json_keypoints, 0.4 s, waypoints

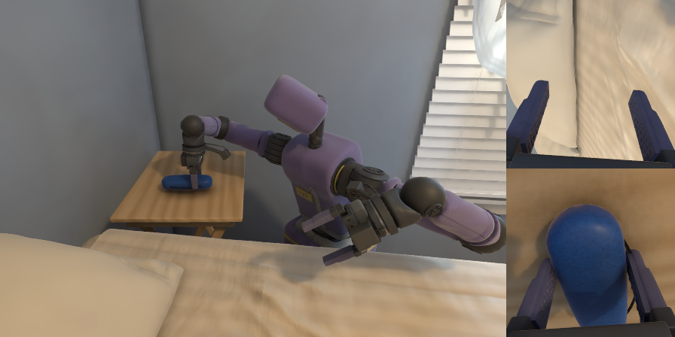R 368 -270 719, 1 -1 -100, 64 77 0, 57. L 406 246 828, 65 -54 -53, -33 42 -84, 68. Camera 747 487 1172, -56 -70 -45, -78 63 0
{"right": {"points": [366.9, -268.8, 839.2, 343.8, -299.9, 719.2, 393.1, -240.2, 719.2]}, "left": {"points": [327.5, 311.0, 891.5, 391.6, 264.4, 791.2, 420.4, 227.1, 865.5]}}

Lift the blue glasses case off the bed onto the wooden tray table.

{"right": {"points": [366.9, -269.0, 832.0, 346.6, -296.7, 712.1, 390.3, -243.9, 712.0]}, "left": {"points": [327.5, 311.0, 891.4, 391.6, 264.3, 791.1, 420.4, 227.1, 865.5]}}
